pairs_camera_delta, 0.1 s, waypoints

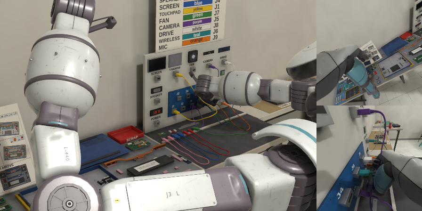R 222 3 2183, -31 56 76, 85 -20 49, 2, tips 21 41 132, 27 72 136, 9 56 78. L -246 -41 1165, -1 93 38, 63 30 -72, 119, tips 21 14 152, 30 -130 154, 6 -130 154. Base. Camera 887, 1 -93 -38

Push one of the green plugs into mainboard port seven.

R: position x=-4 y=+0 z=+1 rotation rx=-0.4 ry=+0.0 rz=-0.2 grip=-2 thumb thumb_x=+5 thumb_y=+18 thumb_z=-8 index index_x=+4 index_y=-20 index_z=-12 middle middle_x=+0 middle_y=-1 middle_z=+1 | L: position x=-1 y=+0 z=+2 rotation rx=-0.1 ry=+0.0 rz=+0.0 | base forward=+0 left=+0 turn_left=+0.0
